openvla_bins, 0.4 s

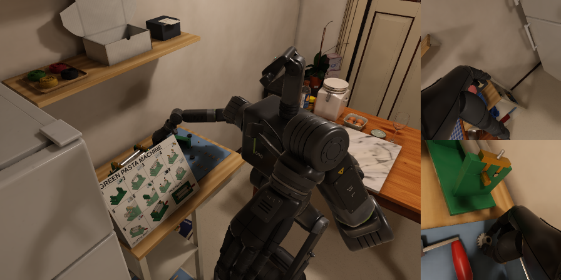R -272 51 1681, 2 79 61, -99 10 -10, 5, tips 15 32 125, 16 61 126, 6 43 74, -10 40 66, -22 39 60. L 65 191 519, 2 80 61, 77 -40 50, 96, tips 15 12 123, 21 -106 124, 4 -106 125, -13 -107 122, -28 -104 102. Base. Camera 1090, -2 -79 -61

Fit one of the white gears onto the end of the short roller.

128 126 126 128 128 128 0 129 134 126 129 121 126 128 128 125 128 128 126 129 128 126 128 128 128 128 128 128 255 128 128 128 128 128 128 128 128 128 128 128 128 128 128 128 128 128 128
